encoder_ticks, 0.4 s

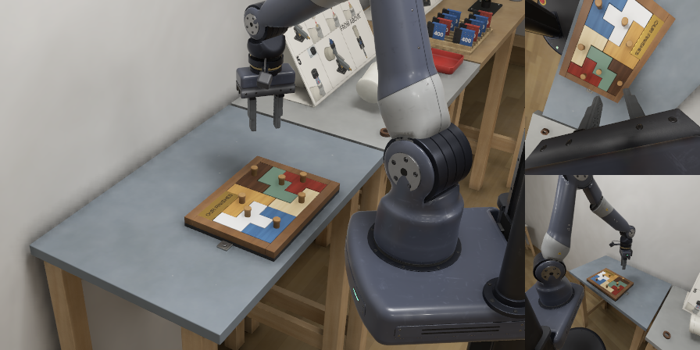R joints 53 28 97 0 55 26, 302 -323 161, 0 0 -100, 98 19 0, 40. Torso joints 550. Base. Camera 409 981 887, -7 -83 -55, -100 7 1
2653,2367,3148,2048,2677,2343,40,550,0,0,2048

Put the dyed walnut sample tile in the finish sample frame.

done
